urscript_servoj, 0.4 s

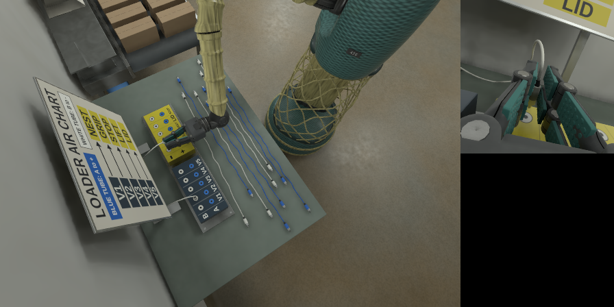R joints 119 39 17 103 5 79 146, 889 -514 937, 84 -54 0, -54 -84 1, 12. Torso joints 609. Base. Camera 1116 -165 1809, -32 -12 -94, -45 89 4
servoj([2.0729, 0.6740, 0.2890, 1.7912, 0.0820, 1.3775, 2.5463])
rq_move(228)
set_torso([0.609])
set_base([0.000, 0.000, 0.0000])

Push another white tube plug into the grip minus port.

servoj([2.0698, 0.6732, 0.2890, 1.7901, 0.0815, 1.3770, 2.5473])
rq_move(255)
